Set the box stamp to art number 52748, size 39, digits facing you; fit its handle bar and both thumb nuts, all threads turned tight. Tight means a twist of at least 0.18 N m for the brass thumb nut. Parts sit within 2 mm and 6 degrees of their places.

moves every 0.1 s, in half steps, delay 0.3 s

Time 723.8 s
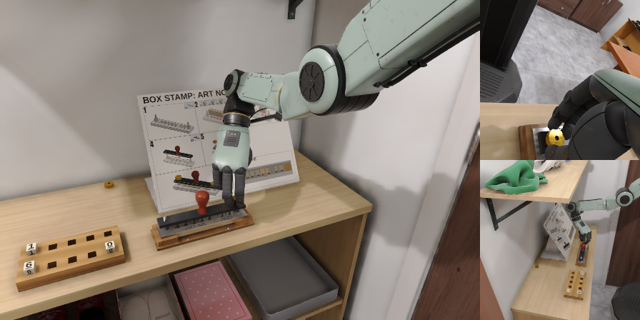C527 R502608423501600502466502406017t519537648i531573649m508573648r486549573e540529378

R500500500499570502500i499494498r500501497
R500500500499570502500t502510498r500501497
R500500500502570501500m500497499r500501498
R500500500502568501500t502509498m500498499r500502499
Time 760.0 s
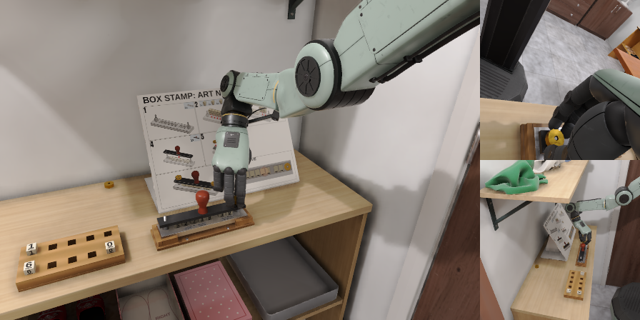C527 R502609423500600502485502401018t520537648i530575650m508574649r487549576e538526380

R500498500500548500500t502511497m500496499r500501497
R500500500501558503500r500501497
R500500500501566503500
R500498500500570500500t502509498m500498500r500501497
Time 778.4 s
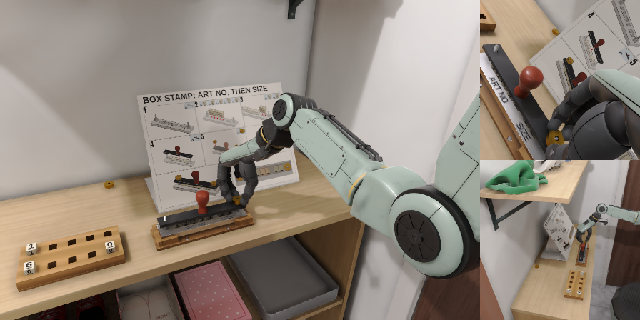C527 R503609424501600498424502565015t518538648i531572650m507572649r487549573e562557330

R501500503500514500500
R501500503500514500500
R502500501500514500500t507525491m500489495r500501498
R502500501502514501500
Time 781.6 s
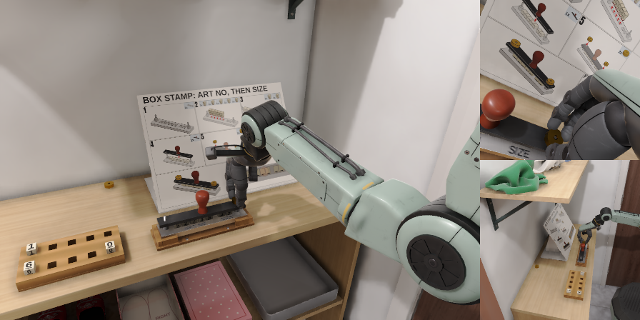C527 R503609424500600499480501598015t518538648i532574650m508570649r487551567e562558325

R498498499i500502500m500502500
R498496499t501497500i500505500m500506500r500500501
R500492500t502493500i499508500m500512500r500498506
R500482500t502489500i499510500m500514500
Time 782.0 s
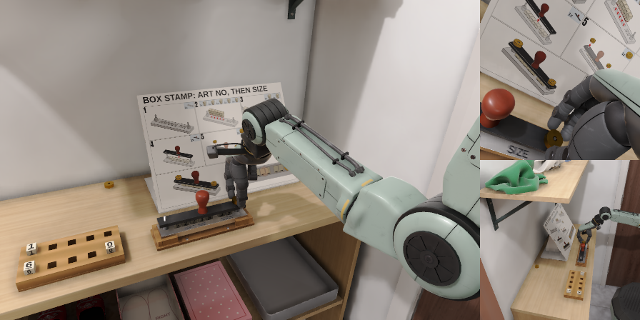C527 R503609424500600498479502598020t517535648i532575650m508572649r487551567e561558325

R498468499t501489500i499511500m500513501r500499506
R480452495500496500500m501508501r500499507
R459442491502488497500
R436442487511472490500r500499504
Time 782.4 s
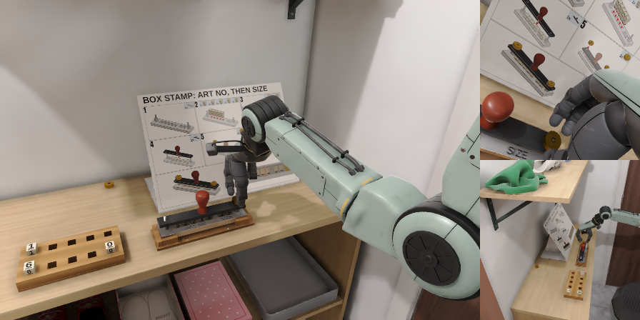C527 R503605424500600499479501598042t519525648i531586650m508586649r487549573e561558325

R419446483518454485500m500501500r500500502
R413456485521444485500
R415462486523444486500
R421470487520448486500
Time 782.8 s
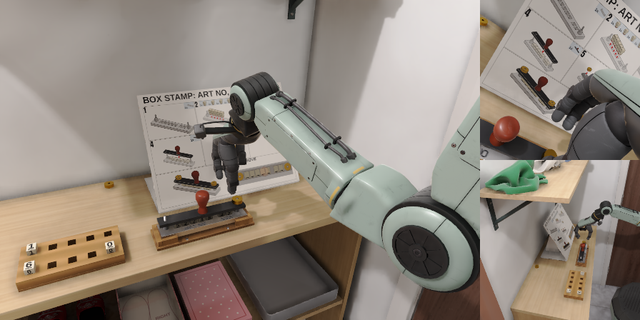C527 R492594422505600505464497593050t519522648i531590650m508590650r487548579e557557328

R425474492519456488500
R442482495512470491500
R464488497507482497500
R486496501
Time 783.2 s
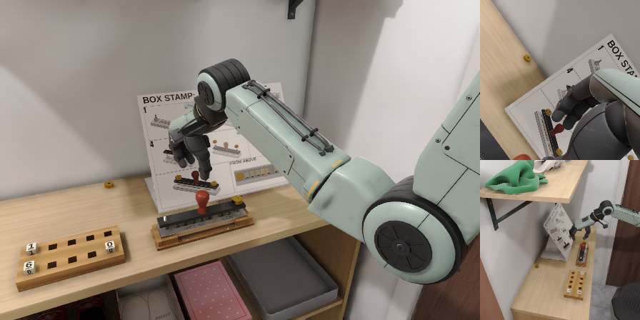C527 R474585419511596525429490570050t519521648i531590650m508591650r487548580e551556330

hold
R502500501
hold
hold
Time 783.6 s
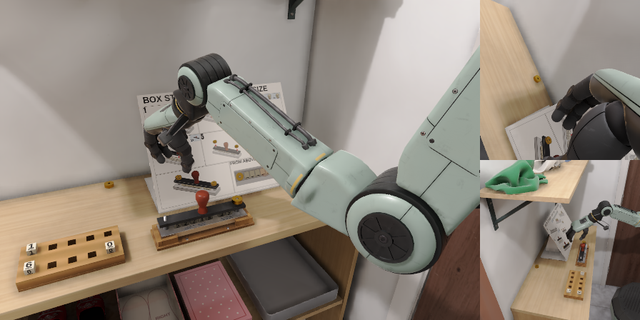C527 R467583419510595530421489561050t519521648i531590650m508591650r487549580e549555331

Rt500496501i499505501m499495498
Rt500486502i496517502m498479485
Rt501479502i493526501m499464462
Rt500472498i493527497m500469450
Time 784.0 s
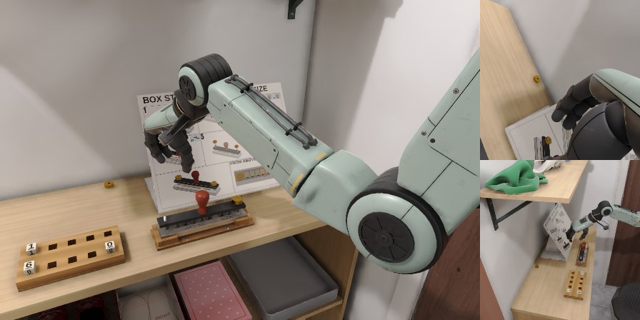C527 R467583419510595530421489561050t519521648i531590650m508591650r487549580e549555331

Rt500479497i493518496m502484458
Rt500487497i495508497m501497482
Rt500494499m501498492
Rm500500496
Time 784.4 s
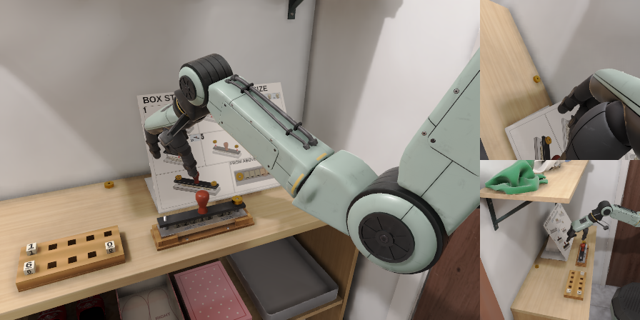C527 R467583419510595530421489561075t519493649i523620650m507553599r487549580e549555331

hold
hold
R482494503501498498500t500502501i500498501m500500499
R462488509502494497500t500505501i500495501
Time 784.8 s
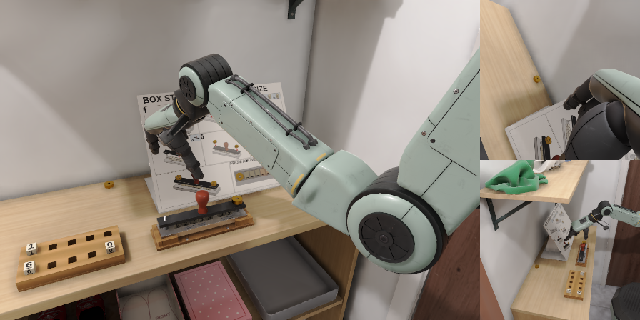C527 R467583419510595530421489561083t519487647i520624649m508552591r487549580e549555331

R433480522509478494500t500508501i500491501
R411476535515462490500t500511501i499490501
R404470542520452486500t500510501i499490500
R407470549521446485500i500490500
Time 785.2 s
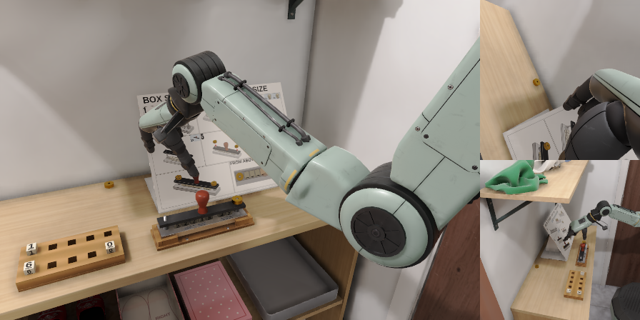C527 R462582421511594532419490557078t519489648i520620650m508553590r487548580e543553335

R410470555523442486500t500505499i500490500
R411470561522446487500t500503498i500490500
R419472561517462492500t500506499i500489500
R428476557509478496500t500508500i500489500
